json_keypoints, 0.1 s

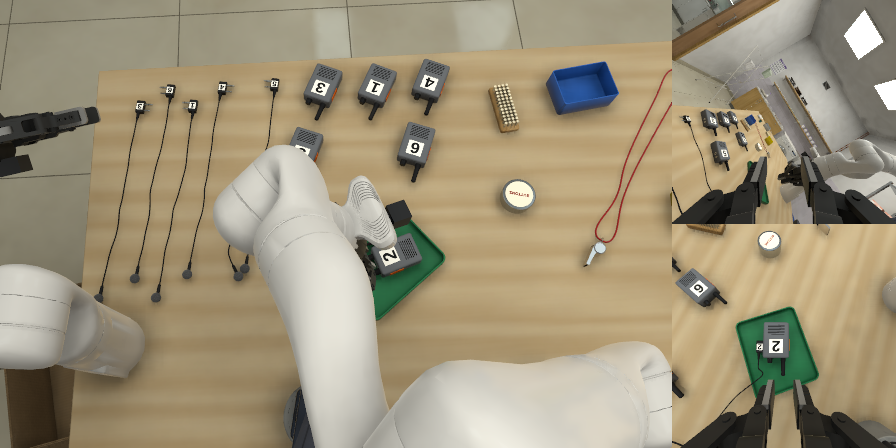R 217 -29 136, 13 -30 -95, -86 -50 4, 20. L 323 370 238, 34 -94 9, -50 -10 86, 37. Camera -7 -24 922, 32 4 -95, 14 -99 0
{"right": {"points": [200.8, 6.2, 249.4, 234.1, -19.3, 135.2, 199.4, -39.5, 136.7]}, "left": {"points": [282.8, 482.8, 227.0, 309.2, 367.8, 262.6, 337.6, 373.2, 213.8]}}

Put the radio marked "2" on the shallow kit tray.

{"right": {"points": [199.8, 8.8, 262.9, 233.0, -17.7, 148.9, 198.3, -37.9, 150.6]}, "left": {"points": [282.6, 482.7, 227.1, 309.2, 367.7, 262.6, 337.6, 373.1, 213.9]}}
